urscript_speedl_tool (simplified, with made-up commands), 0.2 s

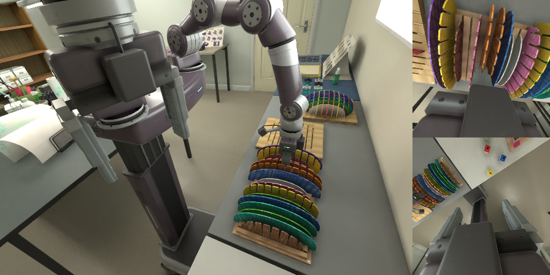R -94 137 189, 0 100 1, -75 0 -66, 94. L 225 508 510, 0 100 0, -45 0 -89, 2. Base. Camera 613, -8 58 81, 99 13 0

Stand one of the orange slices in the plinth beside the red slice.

right: speedl(in_tool([0.000, 0.000, 0.000, 0.00, 0.00, 0.00]), a=5)
right: rq_move(0)
left: speedl(in_tool([0.001, -0.003, -0.065, 0.00, 0.00, 0.00]), a=5)
left: rq_move(255)
set_base([0.000, 0.000, 0.00])
